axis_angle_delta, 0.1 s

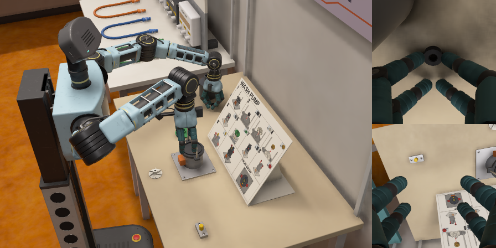R 372 -288 352, 0 0 -100, 0 100 0, 60, tips 19 -38 131, 19 38 131, -19 38 131, -19 -38 131. L 565 332 18, -8 -11 -99, 84 -55 0, 18, tips 19 16 131, 19 -18 131, -19 -10 130, -19 10 130. Base. Camera 261 -1357 1277, 8 78 -62, 99 -14 -4

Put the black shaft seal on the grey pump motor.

right position: 0.0 0.0 0.0; gripper: 6.0; thumb: 0.0 0.0 0.0; index: 0.0 0.1 0.0; middle: 0.0 0.1 0.0; ring: 0.0 -0.1 0.0
left position: 0.0 -0.1 0.2; rotation: -0.94 -0.06 -0.34 0.3; gripper: 0.3; thumb: 0.0 -0.3 -0.1; index: 0.0 0.7 -0.2; middle: 0.0 0.1 0.0; ring: 0.0 -0.1 0.0
base: 0.0 0.0 0.0
